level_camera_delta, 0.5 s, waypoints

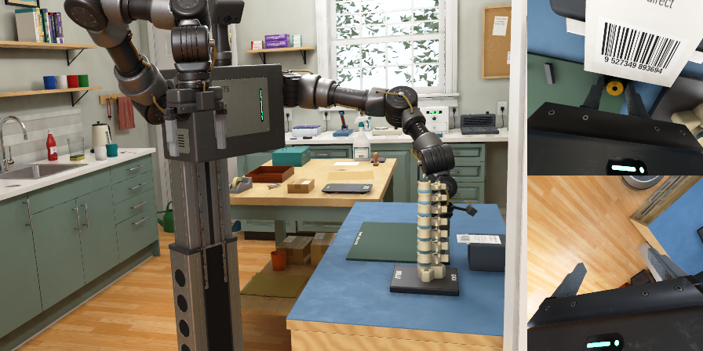R -143 147 1178, 0 100 0, 74 0 67, 110. L 490 556 1598, 0 100 0, -31 0 -95, 38. Base. Camera 577, -1 18 98, 100 5 0

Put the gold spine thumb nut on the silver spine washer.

R500500500 L500500500500500500462 B500500500
